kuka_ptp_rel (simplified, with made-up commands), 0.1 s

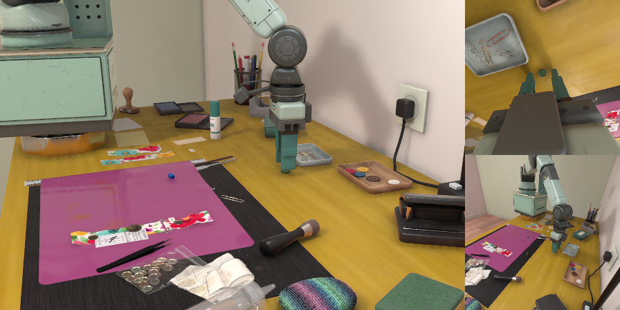R joints -52 69 15 74 -21 40 -16, 291 473 27, 0 0 -100, 100 -1 0, 36. Camera 1228 231 362, -94 14 -32, 15 99 -2

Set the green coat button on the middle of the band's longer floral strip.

PTP_REL {A1 -0.04, A2 0.47, A3 -0.09, A4 -0.23, A5 -0.06, A6 -0.25, A7 0.00}
